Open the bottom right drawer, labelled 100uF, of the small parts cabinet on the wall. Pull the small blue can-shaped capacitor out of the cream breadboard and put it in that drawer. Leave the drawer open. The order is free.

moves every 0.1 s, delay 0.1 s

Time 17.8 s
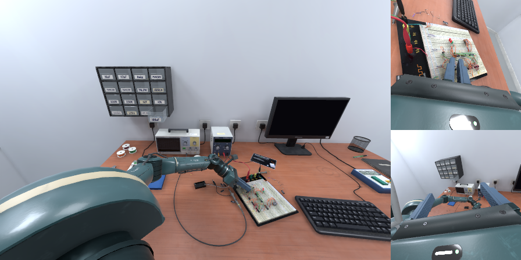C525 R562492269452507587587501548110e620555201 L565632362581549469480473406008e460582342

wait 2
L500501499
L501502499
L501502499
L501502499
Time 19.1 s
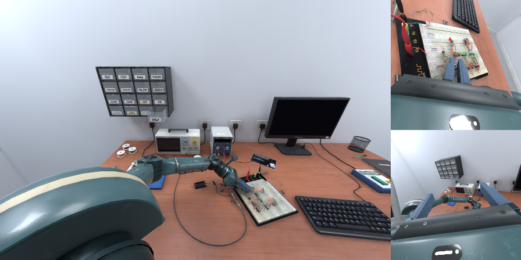C525 R562492269452507587587501548110e620555201 L565633362581549469480473406008e460583342

L501502499
L501502499500500500503
L501502499500500500503
L501503498499500501496
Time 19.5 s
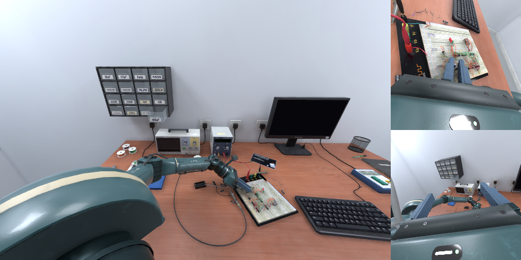C525 R562492269452507587587501548110e620555201 L566633362582549469480473406011e460583342

hold
L501502498500501500500
hold
L501502499
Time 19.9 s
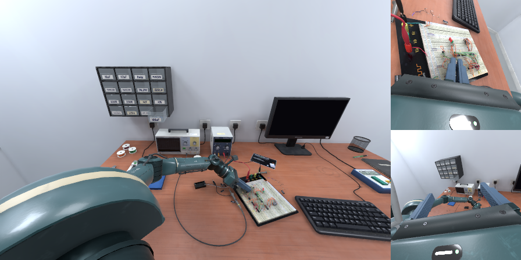C525 R562492269452507587587501548110e620555201 L566633362581549468480473406004e460583342

hold
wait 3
L500502499
hold
hold
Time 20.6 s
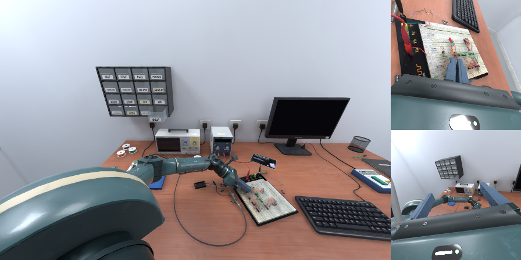C525 R562492269452507587587501548110e620555201 L565633362581549468480473406004e460583342

L500501500
hold
hold
hold
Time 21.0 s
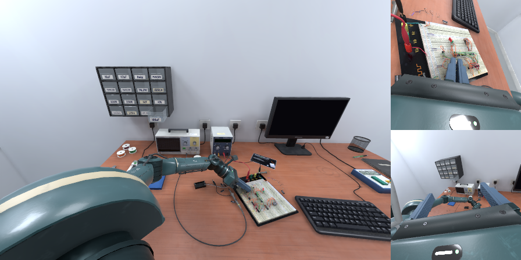C525 R562492269452507587587501548110e620555201 L565633362581549468480473406004e460583342

L500500500
hold
hold
L500501500
hold
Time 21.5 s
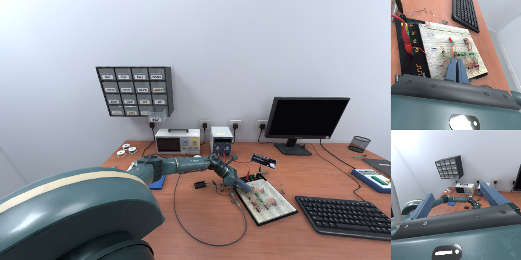C525 R562492269452507587587501548110e620555201 L565633362581549468480473406004e460583342

hold
L500500500
L500499501
L499498501
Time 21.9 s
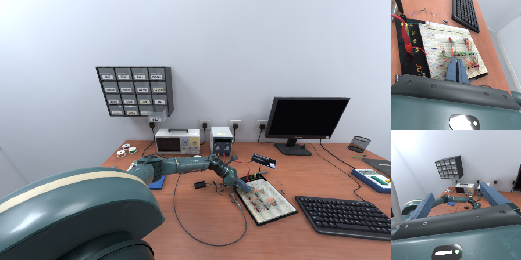C525 R562492269452507587587501548110e620555201 L565633362581549468480473406004e460583342

L499497501
L500495501
L500488500
L499483498501500501500
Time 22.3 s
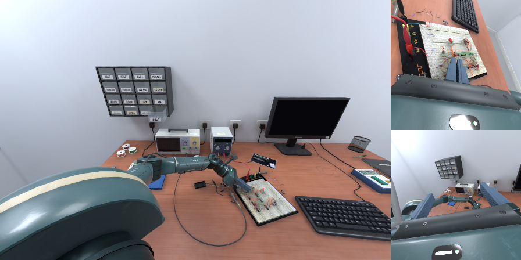C525 R562492269452507587587501548110e620555201 L565632362581549468480473406003e459582343

L498484493505500502500
L498489486509501502500e486484505
L498494482510501502500e487484505
L497498482510501503500
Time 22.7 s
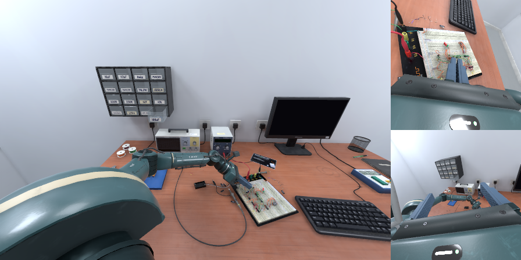C525 R562492269452507587587501548110e620555201 L564625359580553471480479404003e455577345

L497500483510501503500
L498500485509501503500
L499500489507501502500
L499500493505501501500
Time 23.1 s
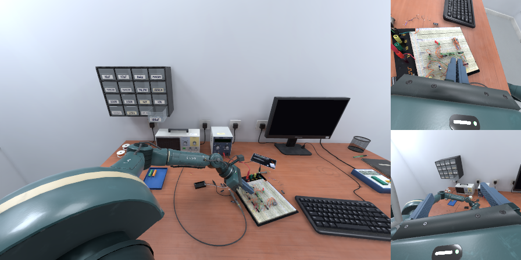C525 R562492269452507587587501548110e620555201 L563624352577560479479492403003e451571346

L499500496
L500500498501500501500
L500500500
hold
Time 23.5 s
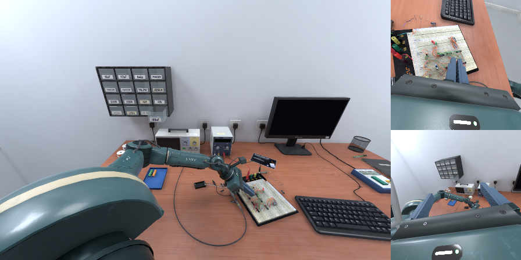C525 R562492269452507587587501548110e620555201 L563624350576562481479497402003e451570346

L500500500500500500535
L500500501500501503500
L500500503501503506500
L501500505502504510500
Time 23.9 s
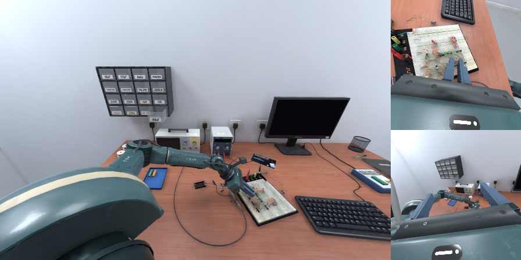C525 R562492269452507587587501548110e620555201 L563624350575563481478496403014e451569347

L501500506502505513500
L501500507502506514500
L500500507503506514500
L500500507503506514500
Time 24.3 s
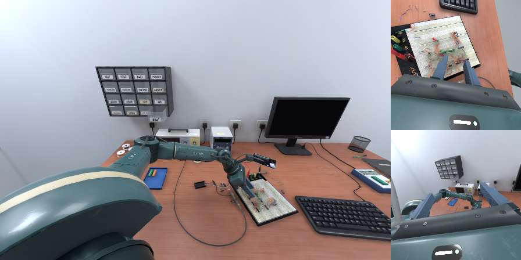C525 R562492269452507587587501548110e620555201 L564624352562575477472494404038e459566349

L500500507502506514500
L501500507502506514500
L501501507503506514500
L500501507503506513500
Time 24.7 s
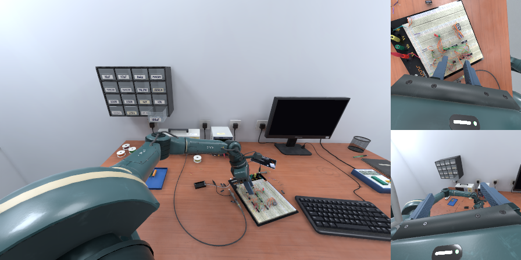C525 R562492269452507587587501548110e620555201 L564624355543587475465491407038e469563349

L500501507503505513500
L500501508503505514500
L500501507503506514500
L500501507502506514500
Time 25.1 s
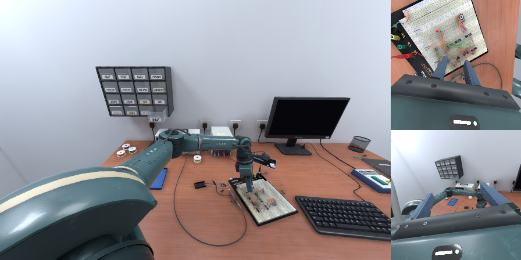C525 R562492269452507587587501548110e620555201 L564625358523595476459487410038e482560348

L500501508502506514500
L500502508503506514500
L501502507503506513500
L500502506502505512500
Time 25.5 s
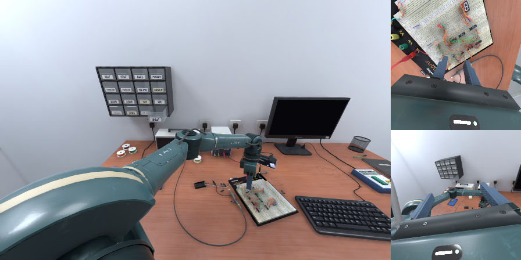C525 R562492269452507587588501548110e620555201 L564626361500598478454481413038e496558344

L500501506502504510500
L500501505502503507500
L500501503501502505500
L500501501
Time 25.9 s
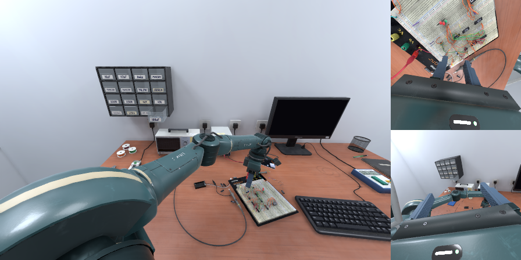C525 R562492269452507587587501548110e620555201 L564626364485597481452476416038e509558337

hold
hold
L499503500502501500462
L498506499504503501500
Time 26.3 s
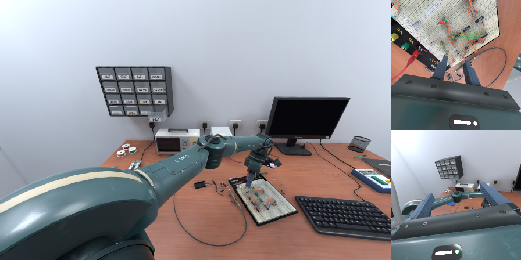C525 R562492269452507587587501548110e620555201 L564626364482597482452475416038e512559335

L497508499505504501500
L498509499505503500500
L498509498504502500500
L498509498503502500500
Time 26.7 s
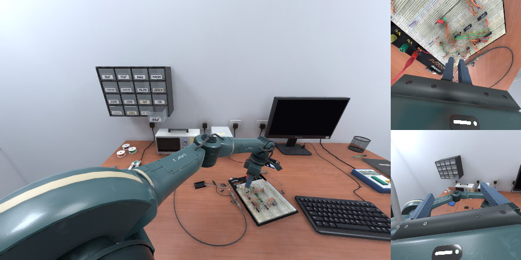C525 R562492269452507587587501548110e620555201 L563630364481597489448480417008e508559337

L499508498
L500507499500500500509
hold
hold
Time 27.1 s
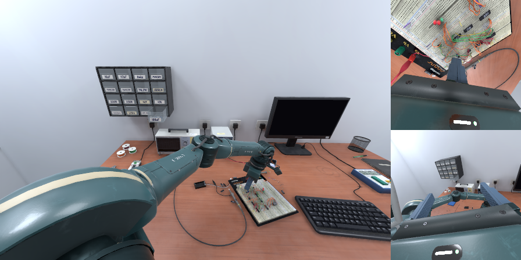C525 R562492269452507587587501548110e620555201 L562633363480598492447482417004e507560337

hold
hold
L500500500
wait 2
L500501499
L499502499
L499503499
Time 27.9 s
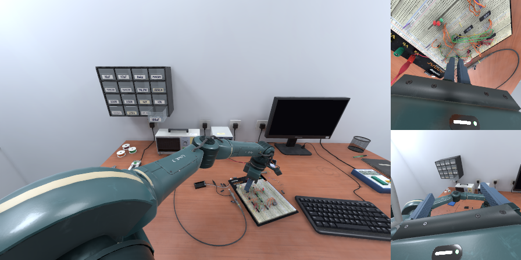C525 R562492269452507587587501548110e620555201 L562633363480598492447482417008e507560337

L500503499
L500503498
L500502499
L500502500
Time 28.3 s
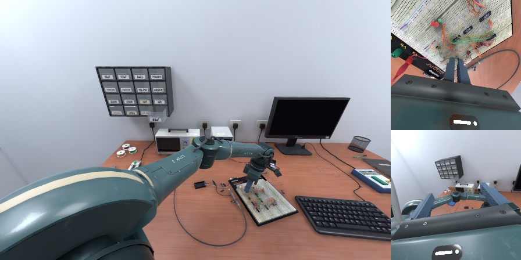C525 R562492269452507587587501548110e620555201 L562634362480598492447482417008e507561337

hold
hold
L500502499500500500503
L500502499500500500503
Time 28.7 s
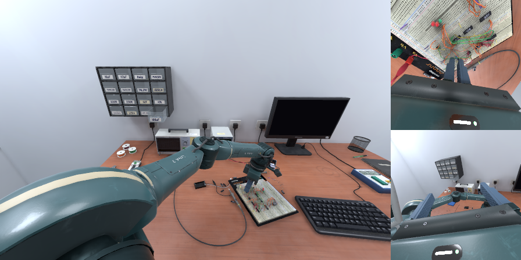C525 R562492269452507587587501548110e620555201 L562635362480598492447482417008e507561337

L500502500500500500503
L499502500500500500496
hold
hold
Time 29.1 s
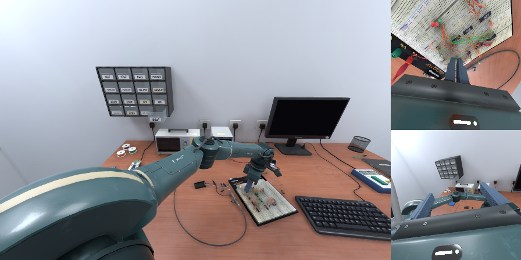C525 R562492269452507587587501548110e620555201 L562635362480598492447482417005e507561337

L500502500
hold
hold
L500501501
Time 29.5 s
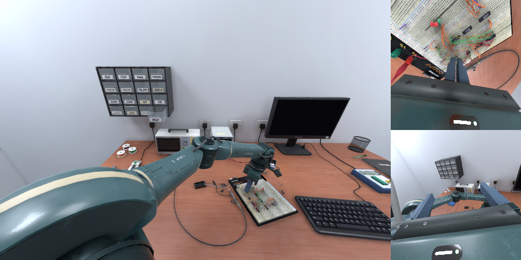C525 R562492269452507587587501548110e620555201 L562635362480598492447482417005e507561338

L500500501
hold
L500499501
hold
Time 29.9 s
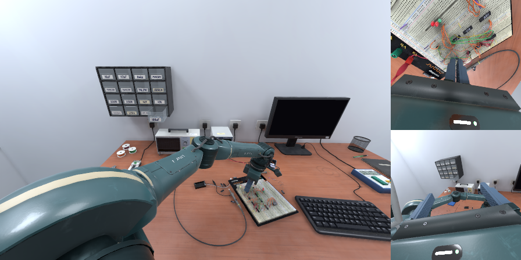C525 R562492269452507587587501548110e620555201 L562634362480598492447482417005e507561337

L500498501
L500497501
L500495502
L501493502
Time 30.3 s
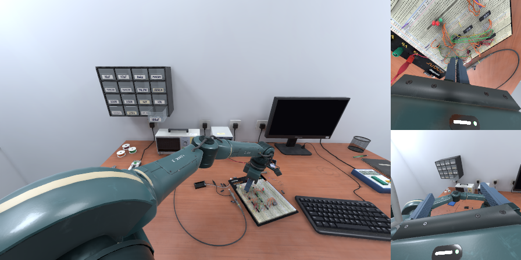C525 R562492269452507587587501548110e620555201 L562633363480598492447482417005e507560338

L502491501
L503489500
L503488501
L502492501
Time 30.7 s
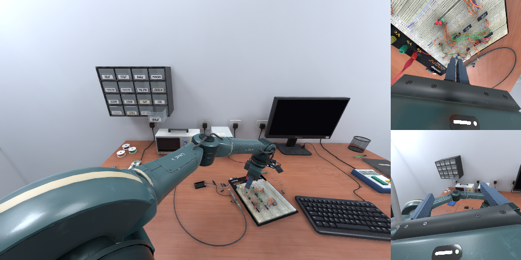C525 R562492269452507587587501548110e620555201 L563629363480598492447482417005e507559338

hold
hold
L500491500501498499500
L500481501502494497500
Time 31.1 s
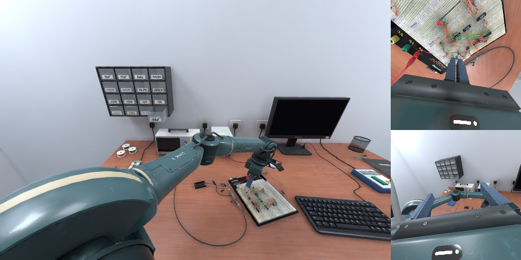C525 R562492269452507587587501548110e620555201 L563628363481598492448482417005e508558338

L497471503504490494500
L493467504505487492500
L488465507505485491500
L484468509505485491500
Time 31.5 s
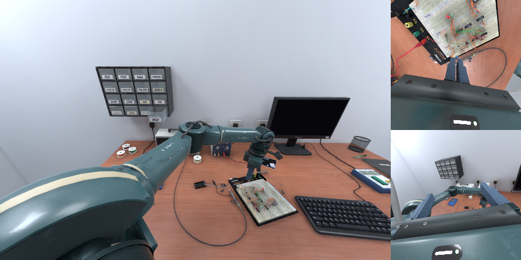C525 R562492269452507587587501548110e620555201 L562615365491600496460492409005e498551344

L479472512505485491500
L475475514505484491500
L472477516505484491500
L472478516505485491500e455488504
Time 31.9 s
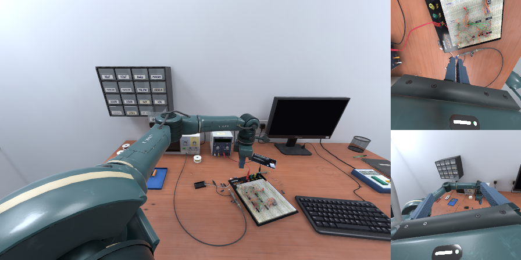C525 R562492269452507587587501549110e620555201 L552603370505600503482504402005e479545350

L471478516505485491500e457491502
L470478516505484491500e456494499
L470479516505484491500
L471479516505485491500
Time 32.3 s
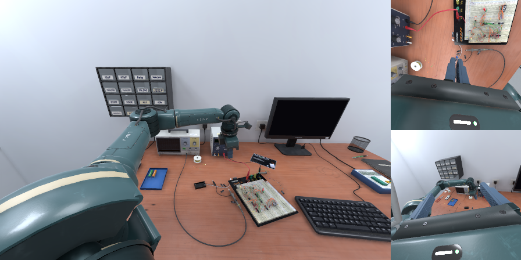C525 R562493269452507587587501549110e620555201 L540594377517598513507512401005e460542351

L471477516505485491500
L470478516505485491500
L470478517505485491500
L470478517505485492500
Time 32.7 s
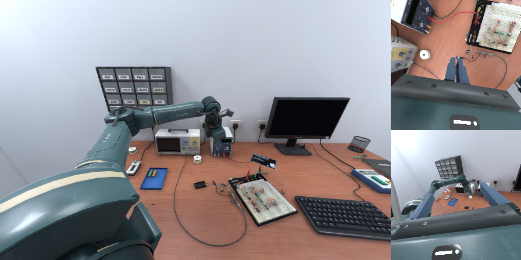C525 R562492269452507587587501549110e620555201 L527584384526593526531517406005e443541348

L470477517505484491500
L470477516506485491500
L469477517506484491500
L470477517505485491500
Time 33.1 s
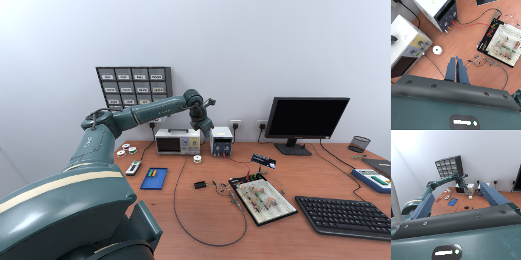C525 R562492269452507587587501549110e620555201 L513574391531586540554519418005e430542343

L470477517505485491500
L469477517505484491500
L468477516505484491500
L468477516506484491500
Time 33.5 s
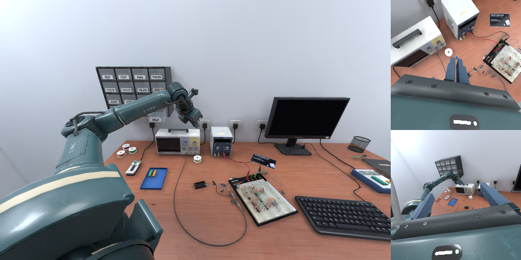C525 R562492269452507587587501549110e620555201 L500563399531579553574515434005e421544337

L469477516506485491500
L468477517505485491500
L466478519504484492500
L463478520504483492500
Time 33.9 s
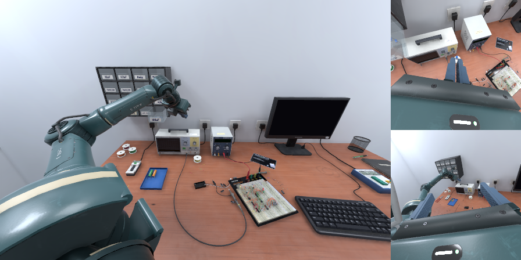C525 R562492269452507587587501548110e620555201 L486553406528570566588509454005e414545332

L460482522503484494500
L457485525501484495500
L456490528498485497500
L458495528496487499500
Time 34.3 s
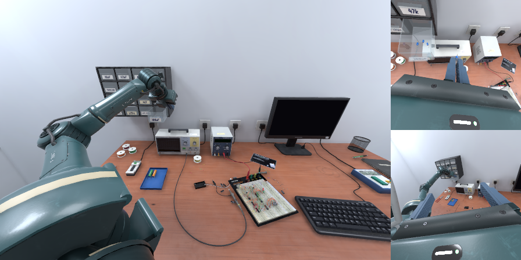C525 R562492269452507587587501548110e620555201 L469546416517566573597501476005e412546330

L458500529494488500500
L460503528493490501500
L468510524492492501500
L477517520491494501500
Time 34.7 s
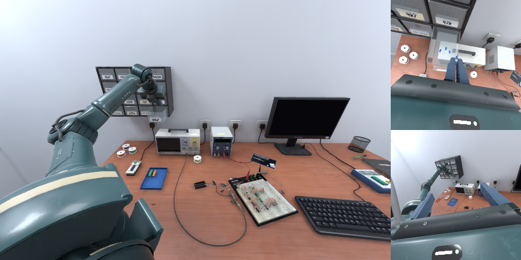C525 R562492269452507587587501548110e620555201 L451546428505573568600500493005e416544333

L488523515490496501500
L496527511489498501500e515494509
L500525507491500501500e512493507
L500521505494500500500e508497506
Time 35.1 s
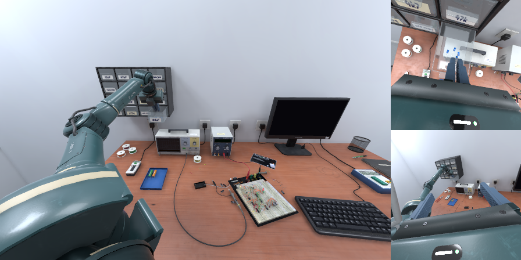C525 R562492269452507587587501548110e620555201 L446557434501583556600500498005e422542338

L500518504496500500500
L500517504497500500500
L500514503498500500500
L500512502498500501500
